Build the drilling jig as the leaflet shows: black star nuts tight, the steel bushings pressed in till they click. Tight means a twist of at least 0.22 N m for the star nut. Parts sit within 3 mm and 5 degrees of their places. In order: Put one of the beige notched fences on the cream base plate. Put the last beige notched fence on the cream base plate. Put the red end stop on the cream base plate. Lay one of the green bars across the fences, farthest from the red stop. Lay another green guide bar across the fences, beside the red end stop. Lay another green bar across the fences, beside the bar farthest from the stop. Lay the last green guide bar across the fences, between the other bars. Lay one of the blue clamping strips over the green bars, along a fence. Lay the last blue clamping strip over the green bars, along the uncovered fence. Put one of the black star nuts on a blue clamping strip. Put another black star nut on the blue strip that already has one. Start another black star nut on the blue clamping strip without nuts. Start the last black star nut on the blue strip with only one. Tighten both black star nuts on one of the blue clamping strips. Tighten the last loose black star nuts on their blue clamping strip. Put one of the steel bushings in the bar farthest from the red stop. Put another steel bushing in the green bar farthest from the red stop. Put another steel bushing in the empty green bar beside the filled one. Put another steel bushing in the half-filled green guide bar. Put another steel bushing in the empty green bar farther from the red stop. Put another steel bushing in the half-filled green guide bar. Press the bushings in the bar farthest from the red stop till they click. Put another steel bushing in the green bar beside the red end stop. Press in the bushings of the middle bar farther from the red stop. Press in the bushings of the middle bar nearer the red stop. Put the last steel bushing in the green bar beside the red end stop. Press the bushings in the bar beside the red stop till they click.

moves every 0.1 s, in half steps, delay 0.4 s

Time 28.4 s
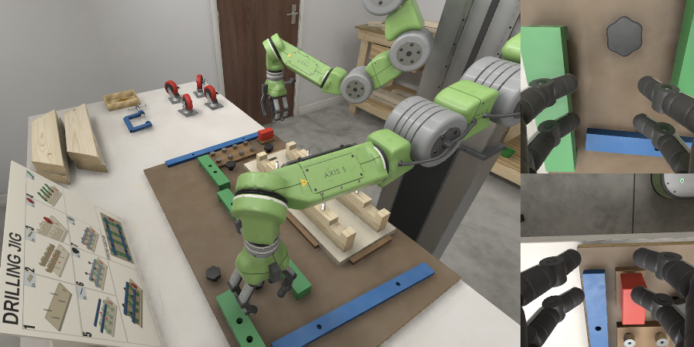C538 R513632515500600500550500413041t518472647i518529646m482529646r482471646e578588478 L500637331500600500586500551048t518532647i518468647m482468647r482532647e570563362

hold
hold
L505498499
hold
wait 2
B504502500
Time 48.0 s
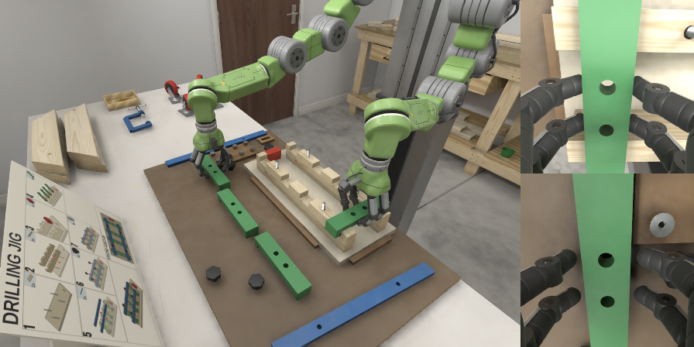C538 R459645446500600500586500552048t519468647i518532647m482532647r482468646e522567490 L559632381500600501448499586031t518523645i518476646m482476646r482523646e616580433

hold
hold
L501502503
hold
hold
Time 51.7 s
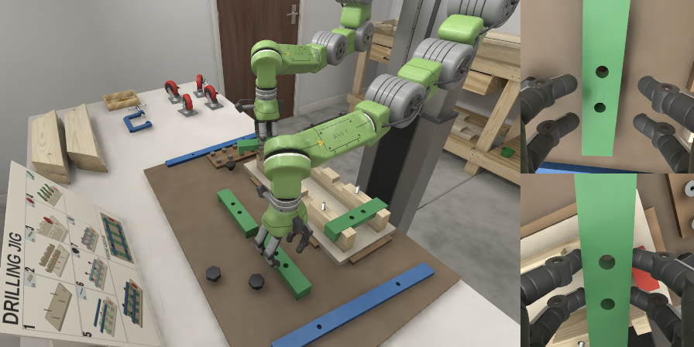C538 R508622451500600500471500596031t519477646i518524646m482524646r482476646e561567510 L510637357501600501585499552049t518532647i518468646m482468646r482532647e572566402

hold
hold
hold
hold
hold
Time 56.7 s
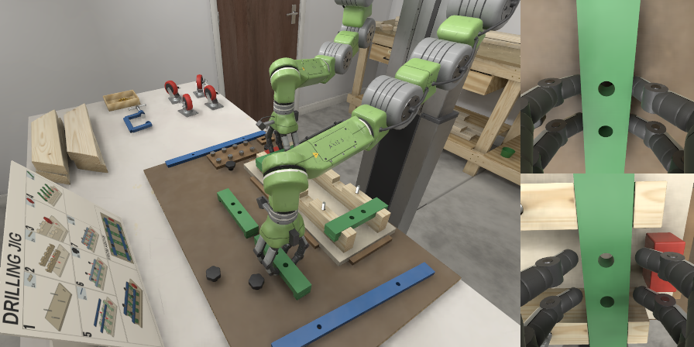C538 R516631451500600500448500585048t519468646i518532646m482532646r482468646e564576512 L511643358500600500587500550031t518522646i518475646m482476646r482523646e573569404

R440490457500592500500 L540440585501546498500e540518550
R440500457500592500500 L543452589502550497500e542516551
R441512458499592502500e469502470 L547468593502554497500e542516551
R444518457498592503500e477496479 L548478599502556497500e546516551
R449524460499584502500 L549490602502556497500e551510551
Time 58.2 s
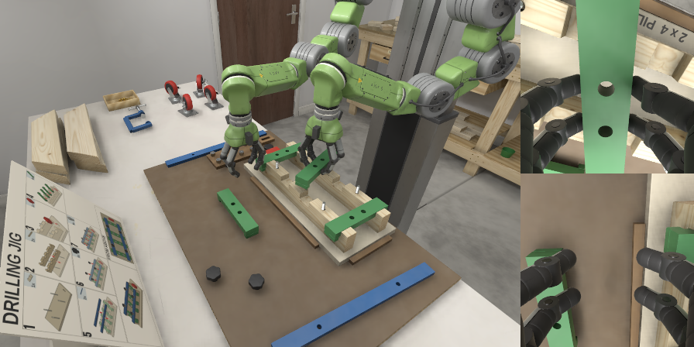C538 R487630429501600501586499551048t519468646i518532646m482532646r482468646e538570486 L543622424499600499570500429031t518522646i518475646m482476646r482523646e617581442

L504500509501504498500
hold
hold
hold
hold
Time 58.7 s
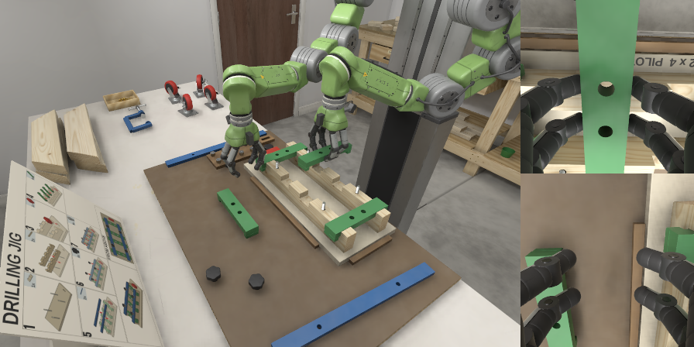C538 R487630429500600501586499551048t519468646i518532646m482532646r482468646e538573486 L548623436500600500552500415031t518522646i518475646m482476646r482523646e622582444

L502500501
L503500499
hold
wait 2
B503503500
B510512500
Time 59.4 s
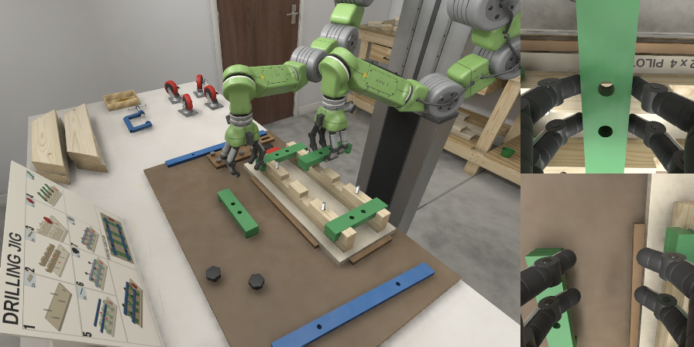C538 R487630429500600501586499551048t519468646i518532646m482532646r482468646e538573486 L548623436500600500552500414031t518522646i518475646m482476646r482523646e622582444

B520524500
B529535500
B534541501
R500504488 B534540501
B528534500
B518522500
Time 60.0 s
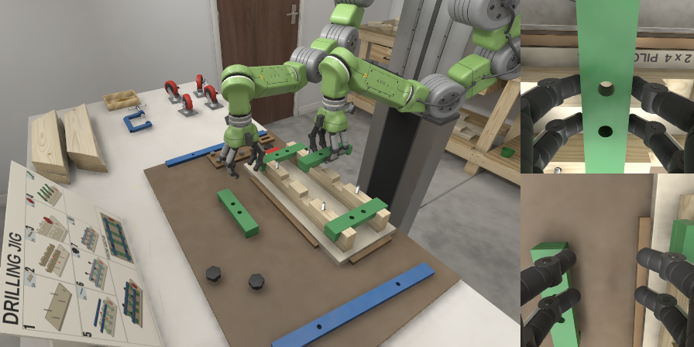C538 R485629423500600500586500551048t519468646i518532646m482532646r482468646e536573474 L547622430500600499552499414031t518522646i518475646m482476646r482523646e620583433

B507509500
hold
R503494518497500501500
hold
hold
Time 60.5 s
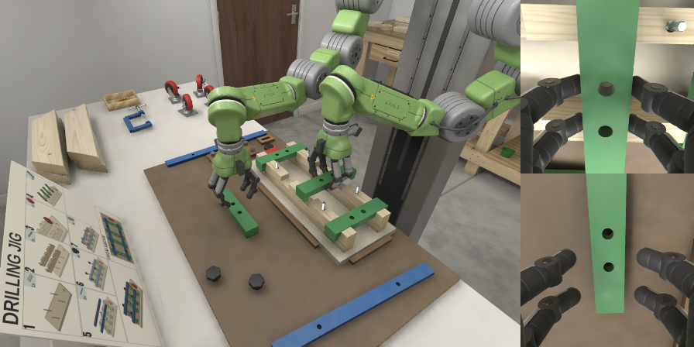C538 R482631397500600502586499551048t519468646i518532646m482532646r482468646e534574456 L544624404501600501552500415031t518522646i518475646m482476646r482523646e618582414

hold
hold
L503498502
hold
hold
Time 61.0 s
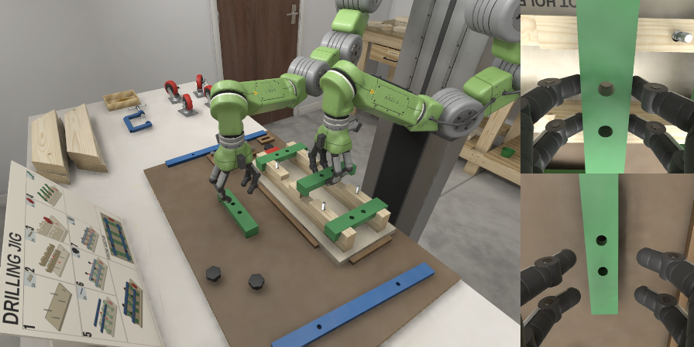C538 R482630400500600500586500551048t519468646i518532646m482532646r482468646e534573456 L544623407500600500552499415031t518522646i518475646m482476646r482523646e617583415

R501500505
R499516502
R500534500
R499550502
R500556504
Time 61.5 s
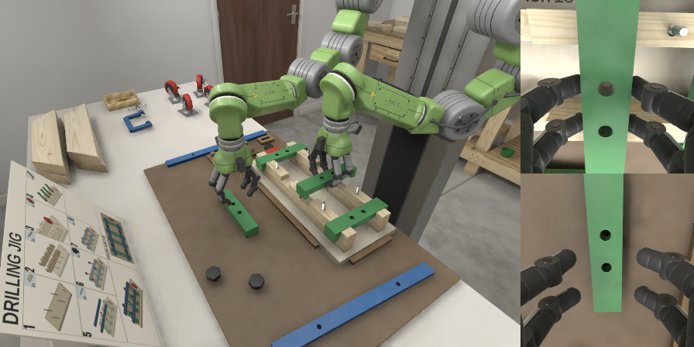C538 R482630400500600500586500551048t519468646i518532646m482532646r482468646e534574457 L544623407500600500552500414031t518522646i518475646m482476646r482523646e617582415

R501548505
R502534504
R502518501
R502506501
hold
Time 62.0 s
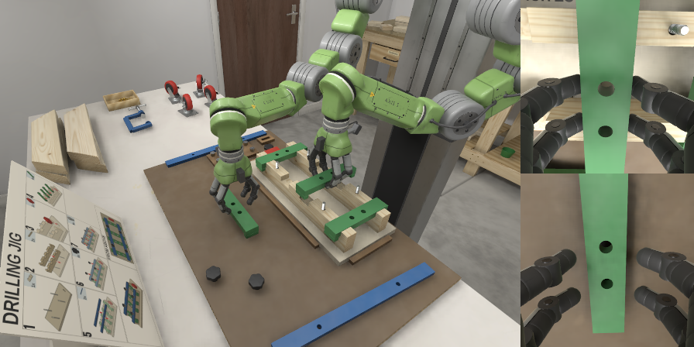C538 R482641400501600501586499551048t519468646i518532646m482532646r482468646e534578457 L544623406500600500552500415031t518522646i518475646m482476646r482523646e617582415

hold
hold
hold
R502498501
hold
hold
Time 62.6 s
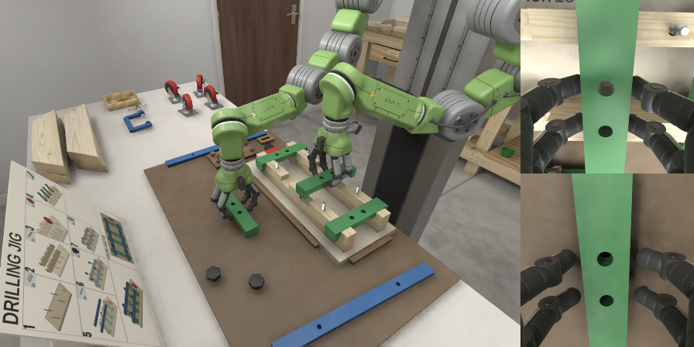C538 R482645400500600500586500551048t519468646i518532646m482532646r482468646e534578457 L544623407500600500552500415031t518522646i518475646m482476646r482523646e617582415

L502510501507500504500
L503522499514502508500
L503524499515502509500
L503520499513500510500
L502518501508500507500
L503516502
L504510498
L506504494
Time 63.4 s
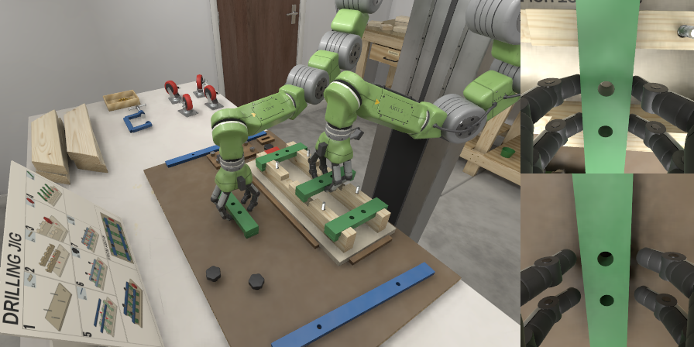C538 R482645400500600500586500551048t519468646i518532646m482532646r482468646e534578457 L544627406495600508551510414031t518522646i518475646m482476646r482523646e620587415

L504502498491500495500i500545475m500544475r500457477
L502504504483500490500
L500510504483500490500
L500512504490500494500
L501514503
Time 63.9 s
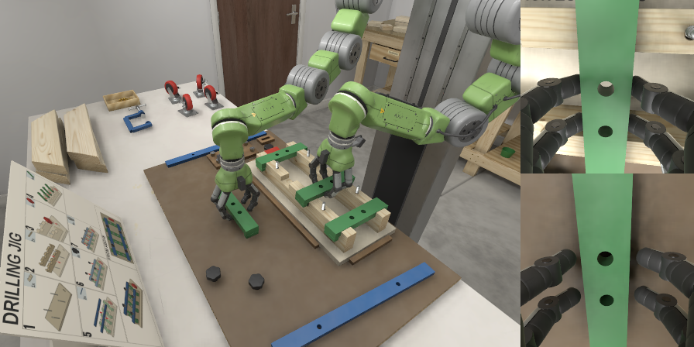C538 R482645400500600500586500551048t519468646i518532646m482532646r482468646e534578457 L544630406493599510551512415031t518522646i518475646m482475646r482522646e621588415

L501514503
L501510503
L501504503
L503502502
hold
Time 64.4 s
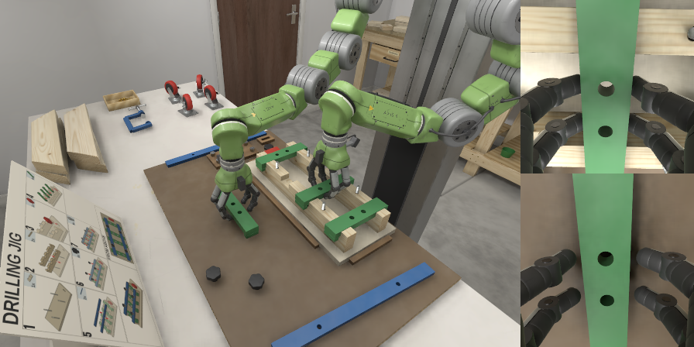C538 R482645400500600500586500551048t519468646i518532646m482532646r482468646e534578457 L544633406500600501551501414031t518522646i518475646m482476646r482523646e619588415

hold
R502500501t500503500i500498500m500498500r500502500 L502500501t500476490i500536484m500535484r500466485
R502502501t500508500i500492500m500492500r500508500 L502498501t500492497i500513496m500513496r500488496
Rt500512500i500489500m500489500r500511500 Lt500501500i500500501m500500501r500500501
Rt500511500i500489500m500489500r500511500 Lt500501500i500499500m500499500r500501500
Rt500504498i500493498m500493498r500506498 Lt500501500i500499500m500499500r500501500
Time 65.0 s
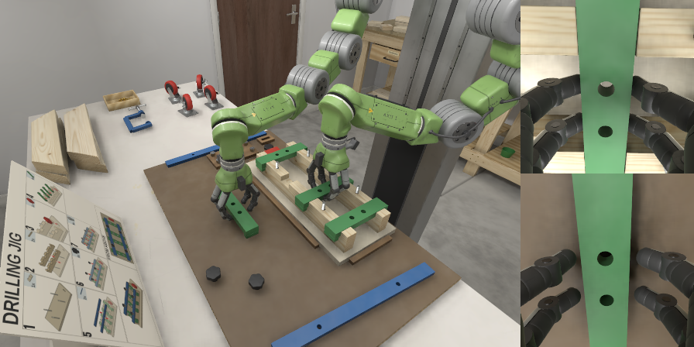C538 R482645400500600500586500551048t519468646i518532646m482532646r482468646e534578457 L544634406499600501551501414031t518522646i518475646m482476646r482523646e619589415

Rt500516493i500476490m500476490r500523491 Lt500501499i500498499m500498499r500501499
Rt500528486i500461479m500461479r500538480 L502498501t500505500i500495500m500495500r500506500
R503496502t500531485i500458477m500458477r500542478 L502492501t500507501i500494500m500494500r500508500
R507480504500504500500i500459478m500459478r500541478 L502476501t500505501i500496500m500496500r500506500
R514462508499512502500 L499458497i500499500
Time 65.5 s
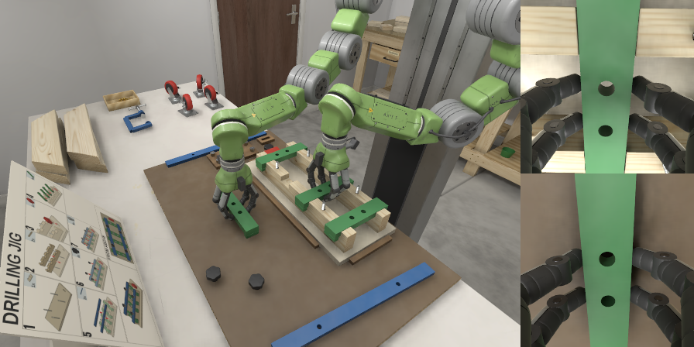C538 R482645400500600500586500551034t519475647i518525647m482525647r482475646e534578457 L544634406499600501551501414037t518525646i518473647m482473647r482525647e619589415

R532446517500526500500 L488444474t500501500
R547438526500540500500 L477440444500502500500
R555432529500548500500 L474456415
R560430529501552498500 L479480396498504499500
R561430530501554498500e517496510 L491496387498504499500e462486470
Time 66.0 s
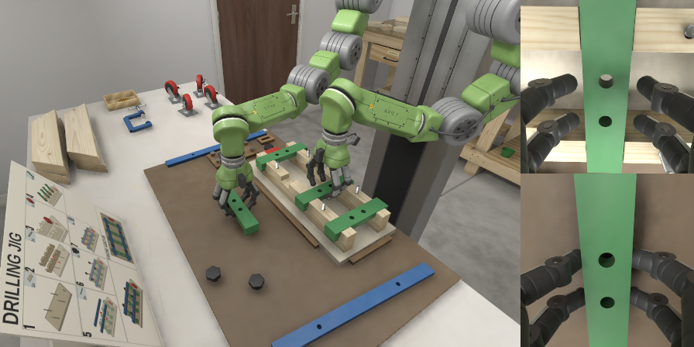C538 R484640401499600500589501546031t519477646i518524645m482523645r482476645e537579459 L544628405499600501551501414048t518531647i518468647m482468646r482532646e617585414

R561434530502554497500 L505500384
R568452534501558498500 L517508386497504501500
R575472538501564498500 L527518390
R578490540502568497500 L534524392497504501500
R578502540502568497500 L538528394497504501500
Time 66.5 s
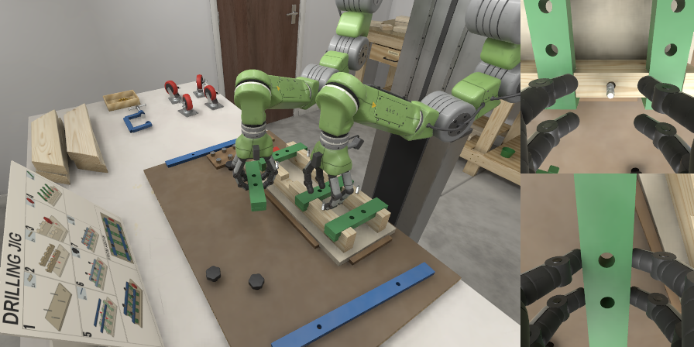C538 R498623408499600499600501503031t519477646i518524645m482523645r482476645e547581467 L539621381500600502549501413048t518532647i518468647m482468646r482532646e607580407

R577512539502568497500 L535542400497504501500
R575516538501568498500 L531556406497504501500
R572518536501564498500 L524562414
R564520534501556498500 L519560423495502501500
R544524524502538497500 L513546443495502501500
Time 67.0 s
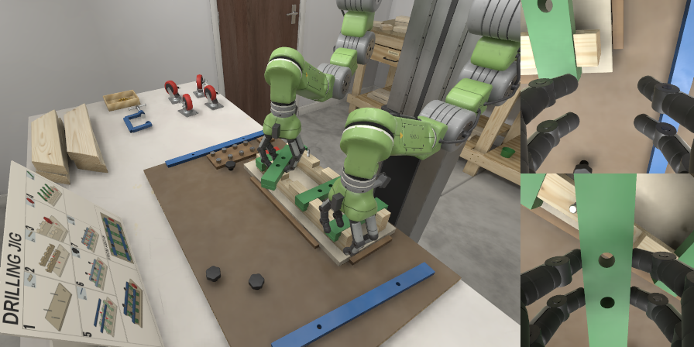C538 R517618418499600499586500448031t519477646i518524645m482523645r482476645e559585479 L546627352500600502546501411048t518532647i518468647m482468646r482532646e603584397

R524526514502520497500 L507530465
R510518506501508498500 L503516483
hold
R501500503
hold
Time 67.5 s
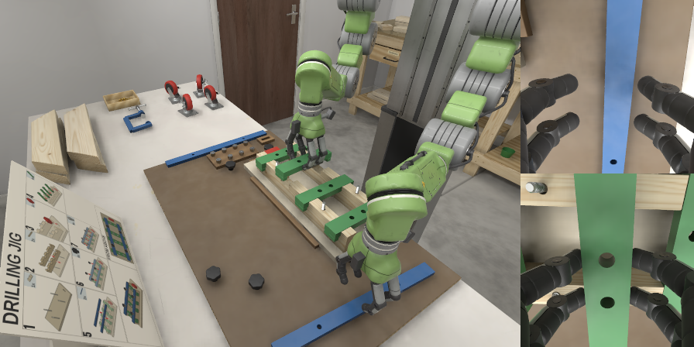C538 R532623425500600500554500416031t519477646i518524645m482523645r482476645e567590488 L551641333500600501544501410048t518532647i518468647m482468646r482532646e601589389

hold
hold
R501502503505500503500 L501502503t500496500i500504500m500504500r500496500
R501506503512498507500 L500508504500498500500t500492498i500512497m500512498r500489498
R501510503515498509500 L500516504500496500500t500498500i500502500m500502500r500499500
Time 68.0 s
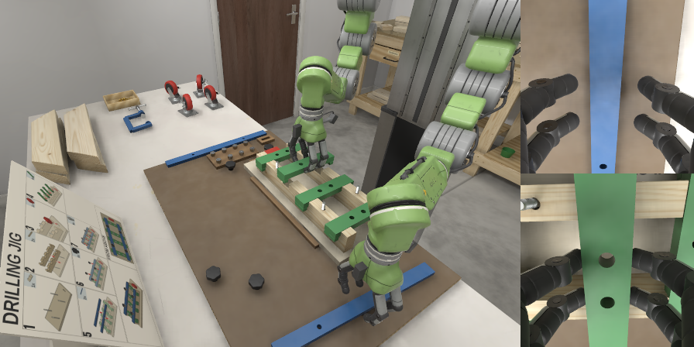C538 R532625425500600500552500414031t519477646i518524645m482523645r482476645e567590489 L551642331500600500544500410048t518532647i518468647m482468646r482532646e601589389

R502514501514500508500e501488491 L501522503t500496499i500506499m500506499r500495499
R502516501509500505500e500494496 L501524503500498500500t500502501i500497501m500497501r500502501
R502516501e500502500 L501520503i500498501
R503510499e500504500 L502512504
R505504496496500500500
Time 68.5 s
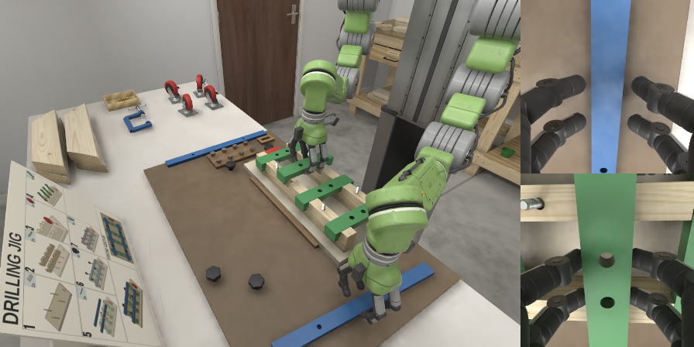C538 R532627426495600508552509415031t519477646i518524645m482523645r482476645e567588487 L551645331500600500545500411037t518527646i518474646m482474646r482527646e601590389

R503502499489500496500e501504510
R502504504483500490500 L501500503i500499500
R500508504485500491500
R500512504490500494500 Li500498500
R500514504
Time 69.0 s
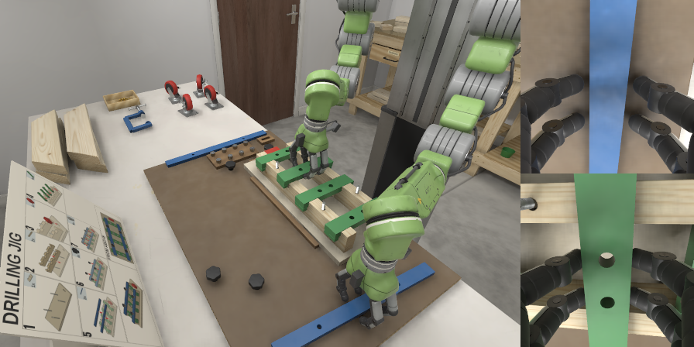C538 R532630425494599509552511415031t519476646i518523645m482523645r482476645e567589487 L551648332500600500546500411040t518528647i518473646m482472646r482528646e602591390

R501514503
R501512503
R501506503
R501502503
R501502503 Li500499501
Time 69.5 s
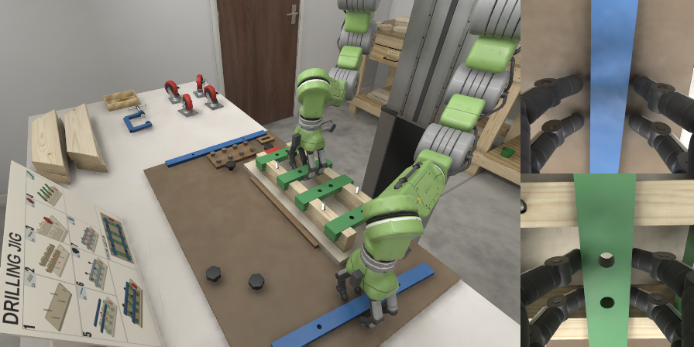C538 R532633426500600500553500415031t519476646i518523645m482523645r482476645e568592491 L551648332500600500546500411040t518528647i518472646m482472646r482528646e602591390

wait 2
L502498501500504500500t500495500i500505500m500505500r500495500
L502498501500506500500t500489500i500511500m500511500r500489500
Lt500488500i500513500m500512500r500489500
Lt500497500i500502500m500502500r500499500
Lt500489495i500518493m500517493r500484493
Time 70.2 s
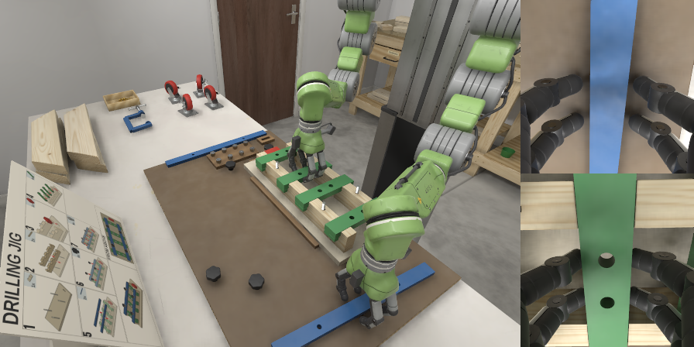C538 R532634426500600500553500415031t519477646i518524645m482523645r482476645e568593491 L551648332500600500545500411040t518527647i518472647m482472646r482527646e601591389

Lt500477488i500534482m500533482r500467483
L499498502t500470483i500543473m500543474r500458474
Li500542475m500541476r500459476
hold
Lt500472485
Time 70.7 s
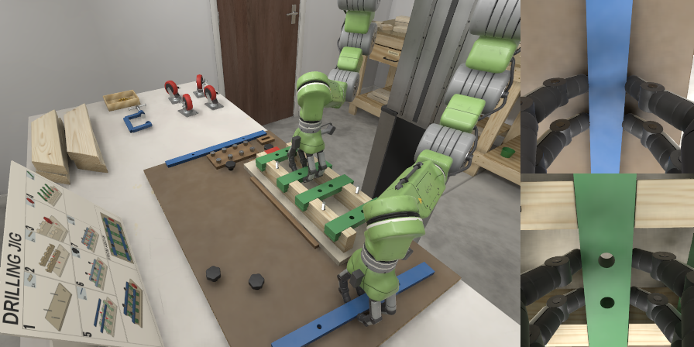C538 R532634426500600500553500415031t519476646i518523645m482523645r482476645e568593491 L551649331500600500543500410024t518519646i518480646m482480646r482520646e602591389

hold
L500496500
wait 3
R501500503t500516495i500477492m500478492r500523492
R501498503t500499500i500499500m500499500r500501500
Ri500501500m500501500r500499500
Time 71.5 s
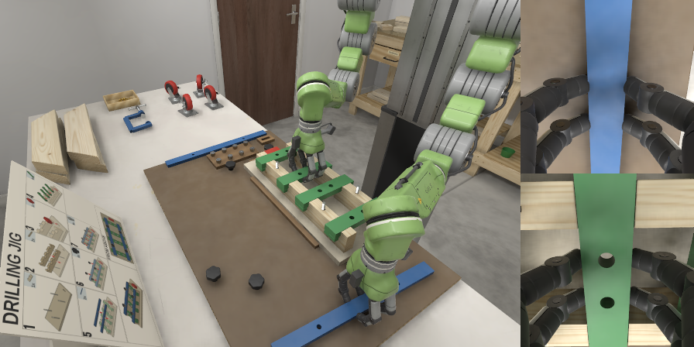C538 R532634426500600500553500415032t519476646i518524646m482524646r482476646e568593491 L551648331500600500543500410023t519519645i518480646m482480645r482519645e601591389

Rt500499500i500501500m500501500r500499500
Rt500499500i500501500m500501500r500499500
Rt500498500i500502500m500502500r500498500
R501498503t500495500i500505500m500506500r500495500
R502492501t500495500i500506500 L500494504500502500500
R502476501i500504500 L498480511500504500500
R495460504 L495462520500510500500
R470446510 L488444544500522500500
R442444519r500499501 L480434568500536500500
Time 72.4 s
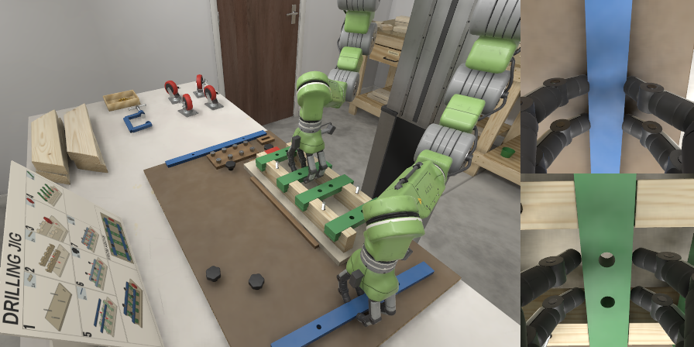C538 R532633426500600500553500415045t519470646i518530646m482530646r482470646e568592491 L551648331500600500543500410023t519519645i518480646m482480645r482519645e601591389

R418458532 L474428582500544500500
R405480545 L471430587501548498500
R401494555 L468444595501552498500
R406500563 L466462603501556498500
R414508569 L464476609503558499500
